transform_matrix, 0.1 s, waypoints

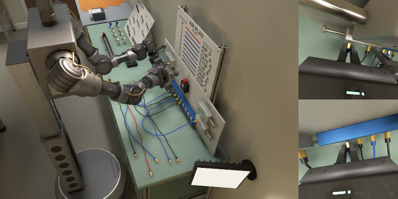R 638 34 69, 40 0 -92, 2 -100 0, 12. L 636 198 124, 40 -13 -91, 1 -99 15, 12. Base. Camera 146 -1047 1177, 22 67 -71, 95 -31 0
right matrix: 0.916 0.016 0.401 0.638 0.016 -1.000 0.004 0.034 0.401 0.003 -0.916 0.069; gripper: 0.012
left matrix: 0.914 0.014 0.405 0.636 0.071 -0.989 -0.127 0.198 0.399 0.145 -0.905 0.124; gripper: 0.012
base: 0.000 0.000 0.000

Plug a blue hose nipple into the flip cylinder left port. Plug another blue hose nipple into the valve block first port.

right matrix: 0.914 0.001 0.406 0.649 0.000 -1.000 0.002 0.033 0.406 -0.002 -0.914 0.069; gripper: 0.000
left matrix: 0.908 0.014 0.419 0.646 0.073 -0.990 -0.124 0.199 0.413 0.143 -0.899 0.124; gripper: 0.000
